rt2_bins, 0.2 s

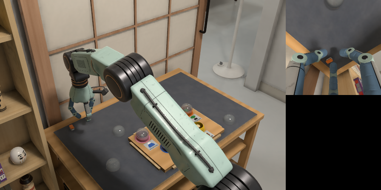R -31 -658 102, -1 0 -100, 94 33 0, 32, tips 0 -24 147, 21 12 147, -21 12 147. Base. Camera 386 196 861, -52 -62 -58, -76 64 0

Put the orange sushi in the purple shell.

0 147 108 119 128 128 135 198 128 128 128 128 128 128 128 128 128 128 128 128
